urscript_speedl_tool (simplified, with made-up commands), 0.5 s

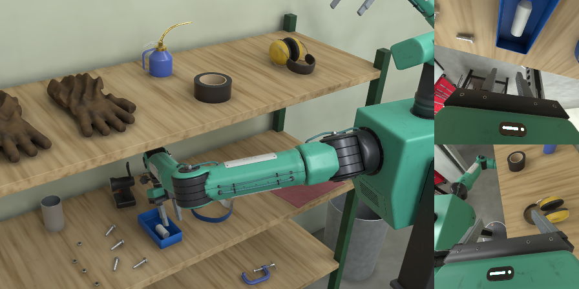R 450 458 1701, -58 68 -45, -56 7 82, 110. L -106 1087 1343, 27 88 -39, 77 4 63, 43. Camera 2085, 2 51 86, 100 -4 0

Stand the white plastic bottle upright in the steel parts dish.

right: speedl(in_tool([0.000, 0.000, 0.000, 0.00, 0.00, 0.00]), a=5)
right: rq_move(0)
left: speedl(in_tool([0.100, 0.000, -0.011, -0.02, 0.03, 0.11]), a=5)
left: rq_move(155)
